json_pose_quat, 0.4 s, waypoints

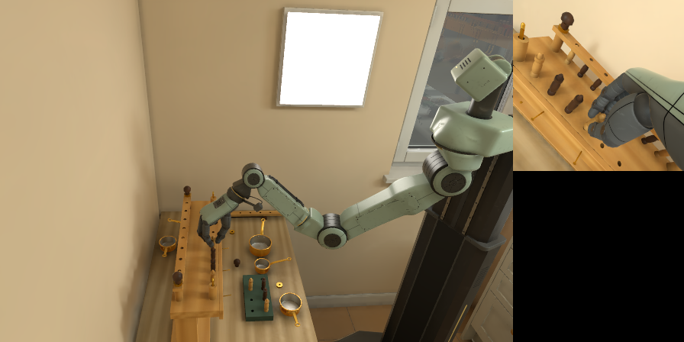R 708 -320 298, 6 -1 -100, 99 -11 6, 4, tips 20 45 148, 31 69 150, 8 67 149, -14 52 67. Base. Camera 1056 593 1147, -41 -76 -51, -89 45 5
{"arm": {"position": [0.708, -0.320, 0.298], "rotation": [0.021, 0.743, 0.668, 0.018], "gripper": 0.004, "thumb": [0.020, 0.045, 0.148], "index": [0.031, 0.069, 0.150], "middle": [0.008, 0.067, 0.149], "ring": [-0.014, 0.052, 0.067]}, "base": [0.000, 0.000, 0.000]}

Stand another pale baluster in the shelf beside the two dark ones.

{"arm": {"position": [0.708, -0.320, 0.286], "rotation": [0.020, 0.743, 0.668, 0.018], "gripper": 0.000, "thumb": [0.021, 0.055, 0.145], "index": [0.029, 0.058, 0.146], "middle": [0.008, 0.065, 0.148], "ring": [-0.014, 0.051, 0.068]}}
